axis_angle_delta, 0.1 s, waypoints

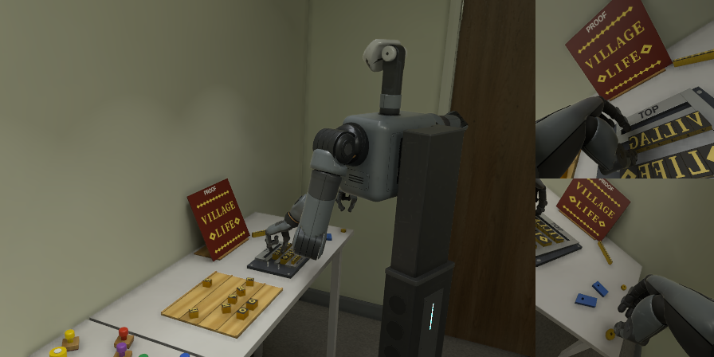R 458 -313 926, 2 0 -100, 92 40 2, 16, tips 17 31 124, 25 63 125, 6 63 125, -13 41 67. L 435 114 854, 4 0 -100, -78 -62 -3, 18, tips 16 -22 123, 25 -67 125, 6 -45 63, -14 -43 56. Base. Camera -854 1256 1613, 73 -62 -27, -64 -77 2

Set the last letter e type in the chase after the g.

right position: 0.0 0.0 0.0; gripper: 1.5; thumb: 0.0 0.0 0.0; index: 0.0 0.0 0.0; middle: 0.0 -0.1 0.0; ring: 0.0 0.0 -0.2
left position: -0.2 2.9 2.5; rotation: 0.14 0.99 0.10 0.2; gripper: 1.9; thumb: 0.0 0.0 0.0; index: 0.0 -0.4 0.0; middle: 0.0 0.1 0.6; ring: 0.0 0.2 0.6
base: 0.0 0.0 0.0
